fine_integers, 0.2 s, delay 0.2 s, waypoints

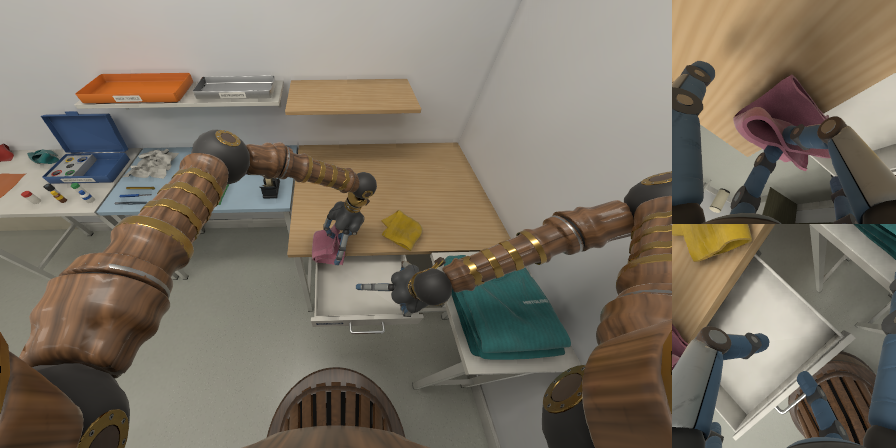R 449 -225 863, 37 -1 -93, -93 4 -37, 58, tips 0 -39 179, 146 0 157, 0 39 179, -146 0 157. L 675 -3 851, -1 30 -95, 3 -95 -30, 2, tips 0 11 174, 115 0 177, 0 -11 175, -115 0 177. Base. Head 0 52. Camera 113 -3 1658, 61 0 -79, 0 -100 0
44923,-22466,86349,-19679,20591,-3960,5821,0,-3896,17914,14630,-3,15727,24,3885,17906,-14597,-3,15725,67539,-300,85071,-28344,-465,138,209,0,1101,17371,11530,-14,17715,-20,-1068,17472,-11504,-4,17712,0,0,0,-8,9090

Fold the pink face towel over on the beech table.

44940,-22401,86369,-19684,20592,-3969,5826,0,-3819,17913,14649,-3,15677,25,3814,17896,-14565,-4,15757,67539,-900,83671,-28262,-480,38,0,0,-524,16253,11538,-13,17708,-14,1710,15290,-11513,-3,17704,-34,0,0,3,9090
